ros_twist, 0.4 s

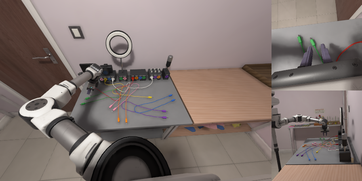R 768 323 870, -5 52 -85, 100 10 0, 26. Base. Camera 249 -7 1414, 67 -6 -74, -9 -100 0

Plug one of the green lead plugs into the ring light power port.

twist: {linear: {x: -0.018, y: 0.006, z: -0.030}, angular: {x: 0.00, y: 0.00, z: 0.42}}
gripper: {position: 0.026}
cmd_vel: {linear: {x: 0.000, y: 0.000}, angular: {z: 0.000}}
